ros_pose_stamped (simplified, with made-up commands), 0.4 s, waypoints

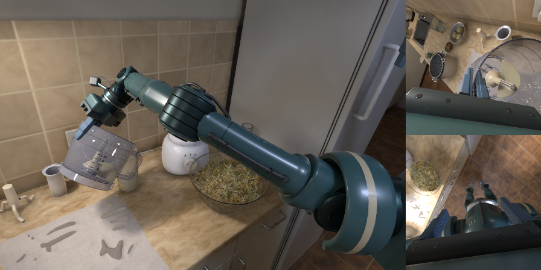R 288 15 1493, 0 0 -100, 0 -100 0, 110. L 250 828 1208, -35 60 -72, 68 -37 -63, 6. Camera -306 465 1596, 86 4 -52, 10 -99 9
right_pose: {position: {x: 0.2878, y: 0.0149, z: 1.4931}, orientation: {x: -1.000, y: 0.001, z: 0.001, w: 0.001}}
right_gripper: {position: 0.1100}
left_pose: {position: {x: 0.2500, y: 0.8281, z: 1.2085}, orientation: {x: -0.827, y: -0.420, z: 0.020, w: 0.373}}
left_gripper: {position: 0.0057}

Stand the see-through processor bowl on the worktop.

right_pose: {position: {x: 0.2877, y: 0.0137, z: 1.4931}, orientation: {x: -1.000, y: 0.001, z: 0.000, w: 0.001}}
left_pose: {position: {x: 0.1770, y: 0.7668, z: 1.1646}, orientation: {x: -0.782, y: -0.570, z: -0.047, w: 0.249}}
left_gripper: {position: 0.0001}
